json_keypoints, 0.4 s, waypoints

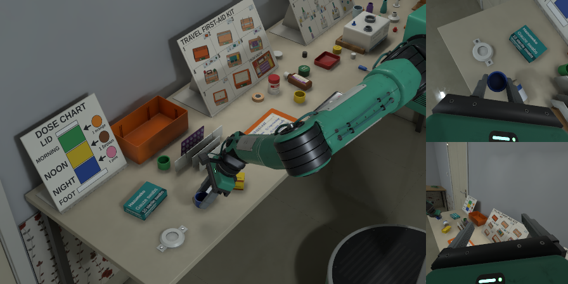R 501 -160 482, 66 75 -7, 73 -60 33, 110. L 411 637 89, 31 46 -83, 83 -55 0, 41. Base. Camera -461 1435 1319, 54 -53 -65, -70 -71 -1
{"right": {"points": [422.3, -250.0, 490.6, 453.7, -120.6, 460.5, 548.2, -198.8, 503.4]}, "left": {"points": [374.6, 582.1, 189.2, 436.9, 619.9, 89.1, 385.9, 653.9, 88.9]}, "base": [0.0, 0.0, 0.000]}

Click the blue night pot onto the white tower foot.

{"right": {"points": [422.5, -249.7, 490.5, 453.9, -120.3, 460.5, 548.3, -198.6, 503.4]}, "left": {"points": [381.4, 659.3, 155.3, 432.9, 707.9, 55.1, 387.0, 730.1, 55.2]}}
